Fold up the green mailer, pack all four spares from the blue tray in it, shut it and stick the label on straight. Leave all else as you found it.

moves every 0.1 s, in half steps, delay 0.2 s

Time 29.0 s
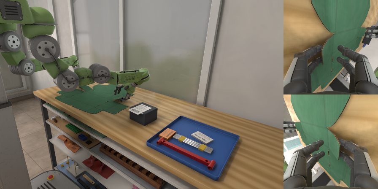C522 R460621546435570528558571460035t518474647i518525646m482526647r482475647e440564482 L383621600550570449558429460034t518525647i518475646m482475647r482525647e328568558

hold
R499500499
R499500499499498501500t500505500i500496500m500495500r500505500 L499500499499502501500t500495500i500504501m500505500r500495500
R497500500497492503500 L501500499497508503500
R499500501496488504500t500505500i500496500m500495500r500505500 L503500500494512503500t500495500i500504500m500505500r500495500
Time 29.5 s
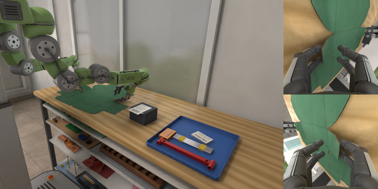C522 R460621546434570528558571460035t518475647i518525646m482526647r482475647e441563482 L382620599550570449558429460034t518525647i518475646m482475647r482525647e328567558

R499502501493488504500t500505500i500496500m500495500r500505500 L503500500493512504500t500495500i500506500m500505500r500495500
R497502503493488504500t500505500i500496500m500495500r500505500 L501500499493512504500t500495500i500506500m500505500r500495500
R496500501494488503500t500505500i500496500m500494500r500505500 L501500496496512504500t500495500i500505500m500506500r500495500
R497498500494488503500t500505500i500496500m500494500r500505500 L501500496496512504500t500495500i500506500m500501500r500495500
